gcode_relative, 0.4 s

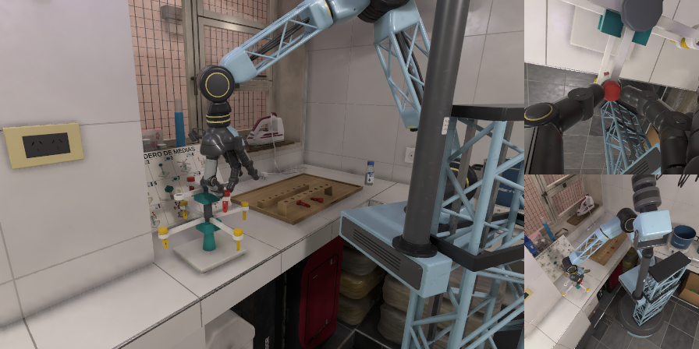R 271 545 242, 11 -9 -99, 59 -79 14, 17, tips 0 -20 175, 30 107 171, 0 20 177, -30 107 171. Base. Camera -502 727 503, 90 -34 -27, -35 -94 1

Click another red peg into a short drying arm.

G91 G1 X-0.2 Y-0.6 Z-2.1 A0.6 B-1.3 C0.0 S4.7
M100 (thumb) 0.0 -18.1 7.1
M100 (middle) 0.0 29.4 13.7
